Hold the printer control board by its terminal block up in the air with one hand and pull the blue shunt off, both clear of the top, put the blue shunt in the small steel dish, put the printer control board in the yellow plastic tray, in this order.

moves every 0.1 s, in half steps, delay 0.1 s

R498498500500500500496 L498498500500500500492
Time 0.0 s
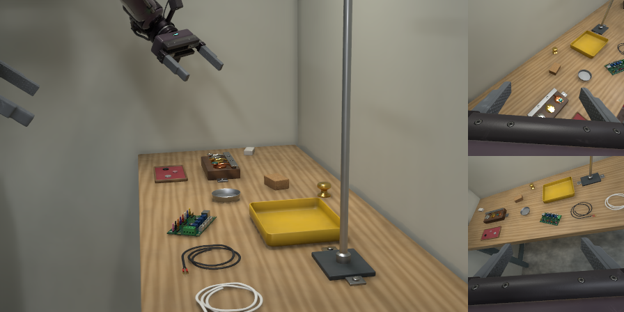C513 R422529480573561533521525406110e297491463 L483531602566559454436511424110e442473542

R502500502 L505504493502506502500
R510502501500498500490 L518510480502514504477
R520504500502494502500 L532520462505524507500
R526504499502492502480 L546528444509536511466
R534506498502492502500 L554534433512544515500
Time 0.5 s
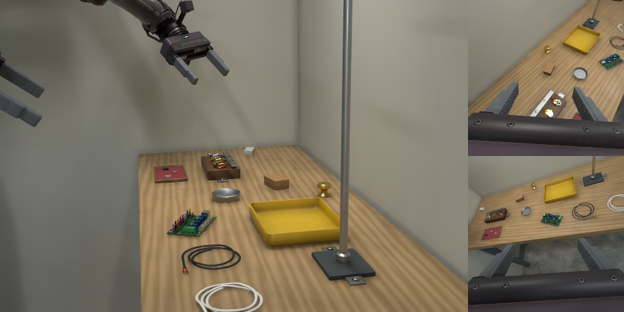C513 R427530480571561536524526407090e303493461 L491535594553565445423510437073e434480541

R542506499504492503488 L558536427512548517500
R548506500504490503500 L557538425512548515500
R552508500504488503488 L555540425512548515500
R554508500504488503500 L547540420514548514500
R554508498505488505489 L534542415514544512500
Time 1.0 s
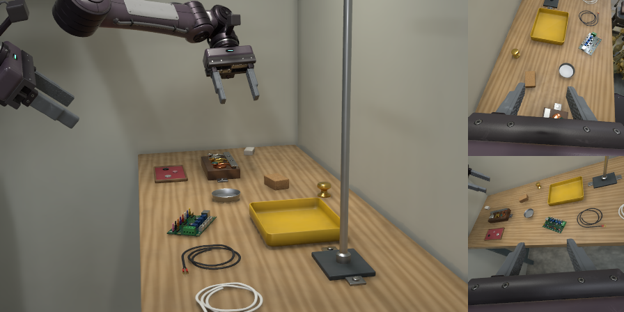C513 R439533479565561544532531410066e318496457 L505545575517576438403502476066e426492550

R550508498505488505500 L518542411515540508500
R550508496504488503490 L501540407515536504500
R546508496504488502500 L483538405514530502500
R542506497504490502500e572488499 L471534409514524498500
R528502499504494502500 L472524433508516497500
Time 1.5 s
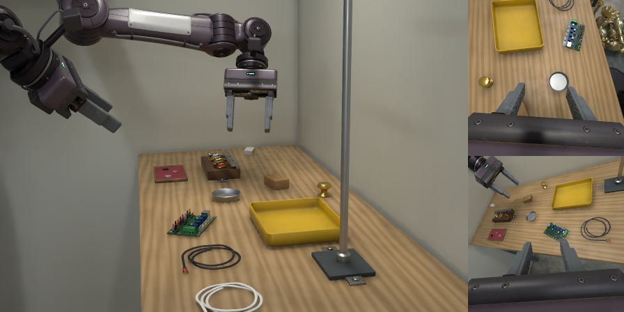C513 R455536478557561555541537417045e343494454 L506558546490586450401496513066e423497557

R510500501 L486510471
L498498498500500500500
L498496504e513500507
Le515498508
R500498500500500502493 L496500497500500498485
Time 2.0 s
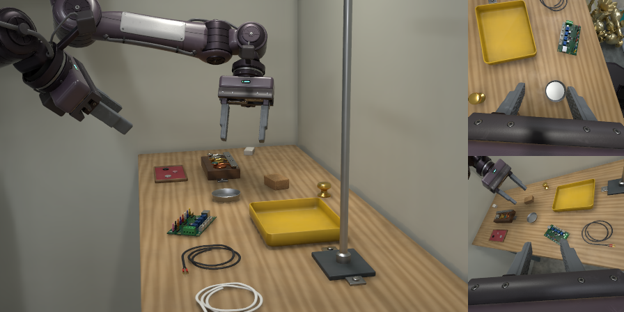C513 R457536479556561556542538417045e345494454 L504559543489587451401496515066e422497557

R512500499500496502500 L480510466504504498500
R524504499502494502500 L458524435508508497500e468514504
R518502498 L464518448506508497500e479512509
L486506482e499504508
R498498502500500500494 L498498500500500500472e511500507
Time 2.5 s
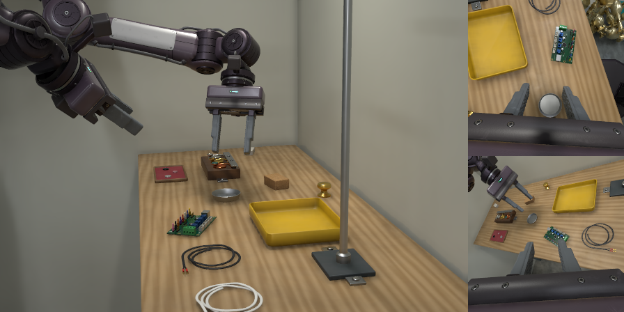C513 R461536478553561559544540419038e351491453 L498563532489589455402497520051e417499558

R506500501500498500500 L481506478502502498500e495504511
R518502500500496500494 L459522442507508495482e480512519
R520502498502496502500 L449530426509510495500e477516525
R516502498502496502500 L451532429507508495500
R512500499500496500500 L464536448505506495500
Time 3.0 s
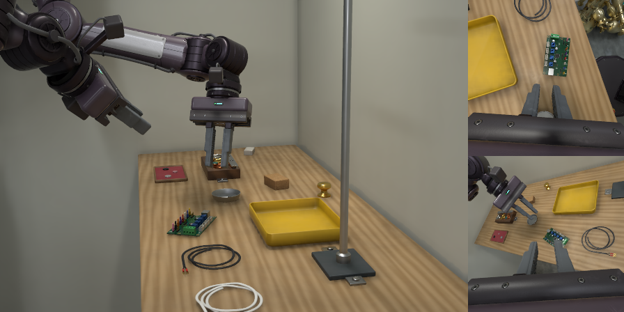C513 R465537478551561561545541421026e357489453 L490568520489592461403499525019e413502562

R508500503500496500500 L478540470504504498500
R504498503 L489536489
L496528497
L498516500
hold
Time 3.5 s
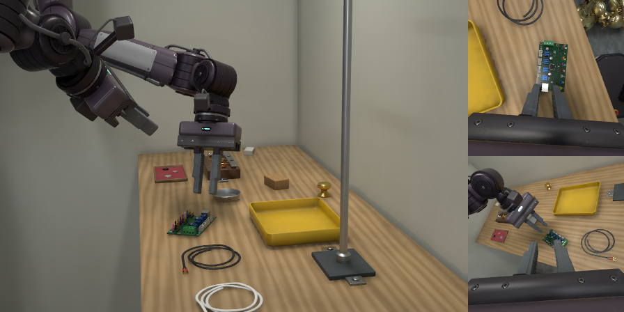C513 R467537478550561562547541422026e361487453 L486578514490593464404500527019e412503566

hold
hold
L498498502
hold
R496498502 L498496504
hold
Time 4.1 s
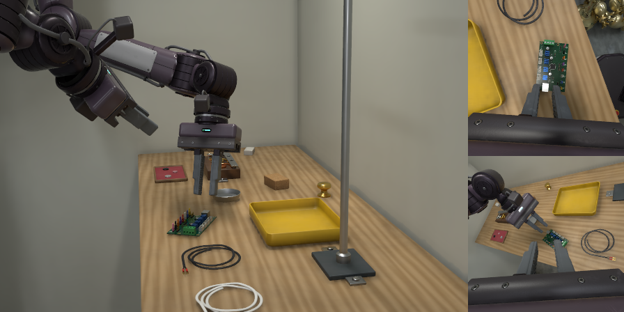C513 R467537478550561562547541422026e361487453 L486578514490593464404500527019e412503566

hold
L496498500
hold
L498502500
L498512500500502500500
L498522498
